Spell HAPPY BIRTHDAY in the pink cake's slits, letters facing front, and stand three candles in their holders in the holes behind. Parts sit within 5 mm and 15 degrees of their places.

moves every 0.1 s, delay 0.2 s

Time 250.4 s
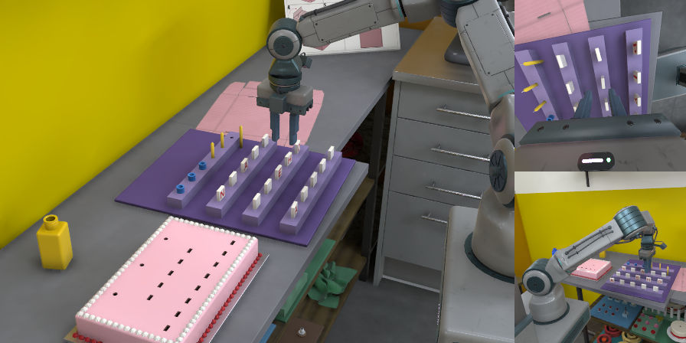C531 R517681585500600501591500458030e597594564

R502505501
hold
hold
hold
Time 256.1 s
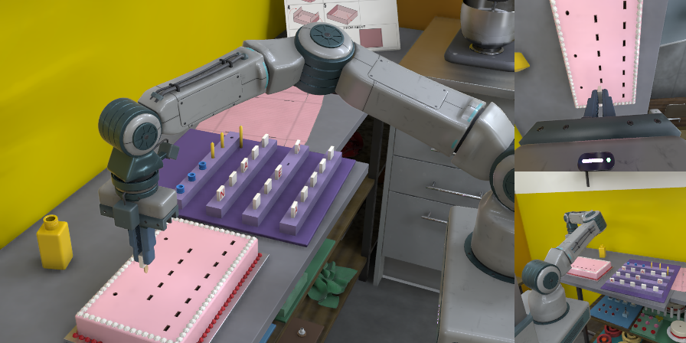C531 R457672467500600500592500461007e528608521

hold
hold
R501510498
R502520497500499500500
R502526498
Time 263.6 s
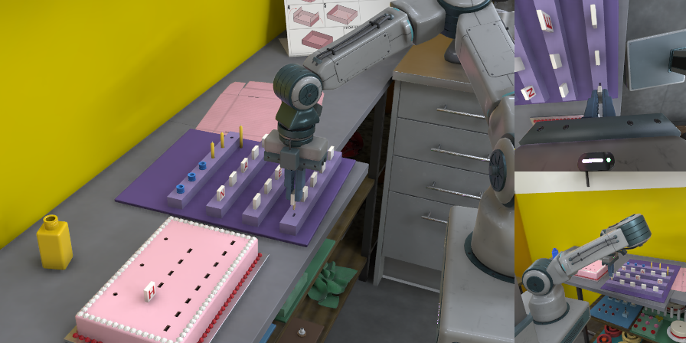C531 R519683534500600500593500463007e597599567

R465484465e457494486
R462492463e453498484
R462497462e452501482
R462498462e453502480
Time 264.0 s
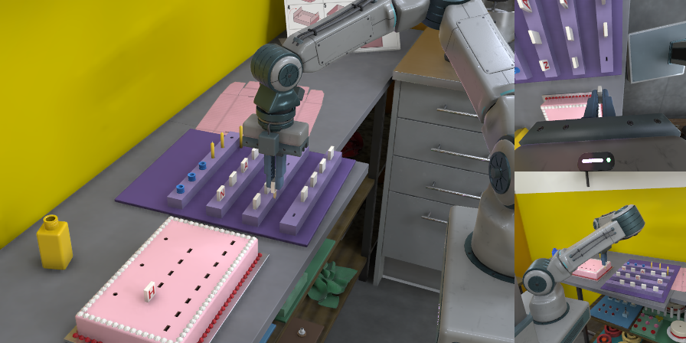C531 R508672523500600500593500462007e585594562

R462498462e454504478
R462498462e455505476
R462498461e457506474
R463499462500501500500e458507471
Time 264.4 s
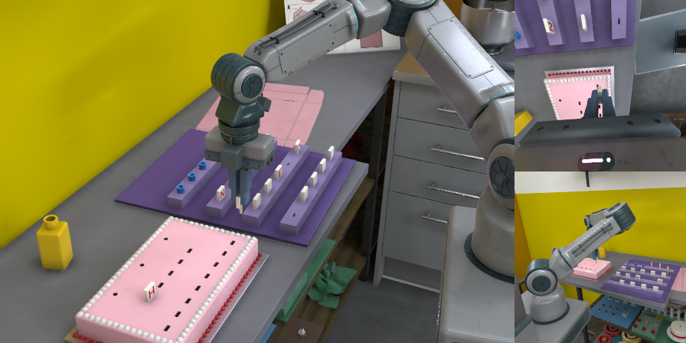C531 R492671507500600500593500462007e566595553

R463499462e460509469
R462499462e462509467
R465499465e465510467
R470501469e471510471
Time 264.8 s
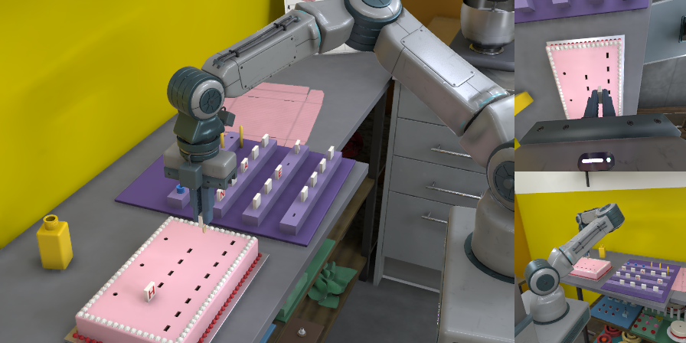C531 R477670491501600500592499462007e548598542

R477504477
R484505484
R490505491
R495504496
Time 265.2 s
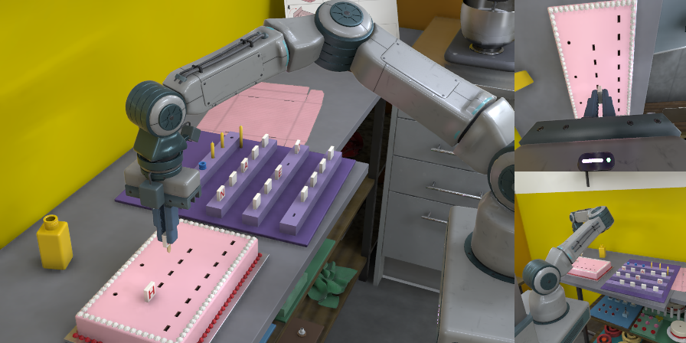C531 R464670478501600500592499462007e536602529

hold
hold
hold
hold
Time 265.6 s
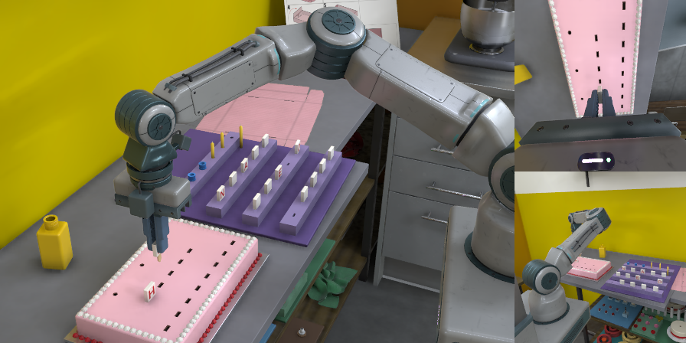C531 R462672475500600499592499462007e533604527

R500510498
R499520497
R499526497
R500524499
R501519500
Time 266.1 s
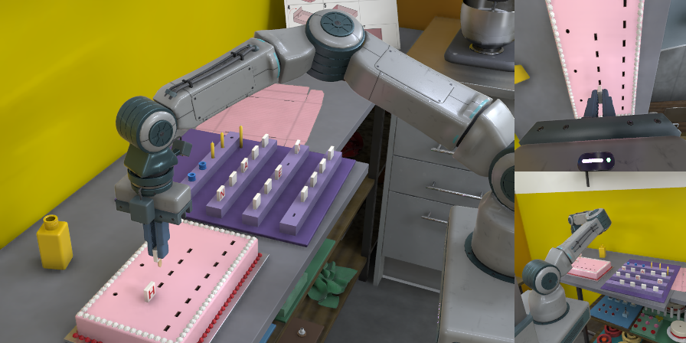C531 R462676475500600500592500462007e532605527

R500515500
R500514500
R500515500
R500513500
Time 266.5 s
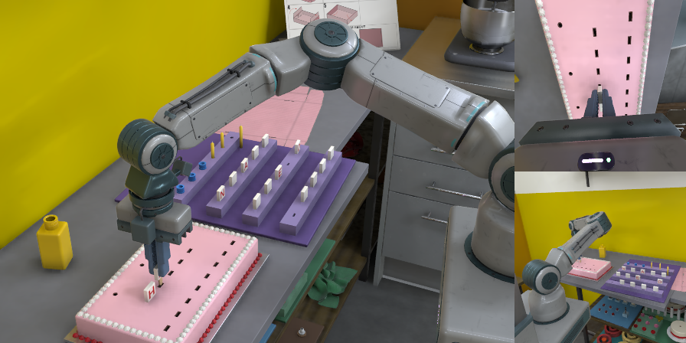C531 R461684475500600500592500462007e531609527

R500510500
R501506500
hold
R500504499
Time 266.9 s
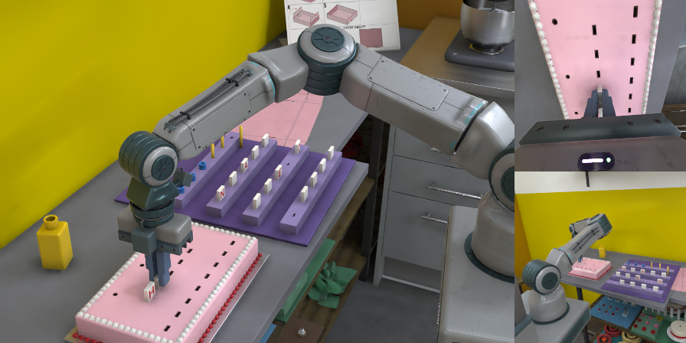C531 R461689475500600500592500461007e530611527

hold
R500503499500500500523
hold
hold
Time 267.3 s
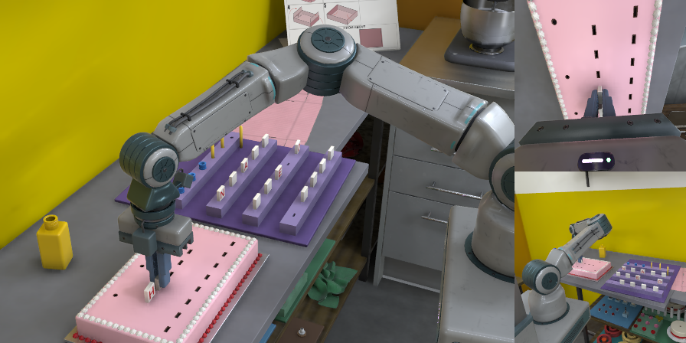C531 R461689475500600500592500461007e530611527

hold
R500498501
R500494501
R500489501
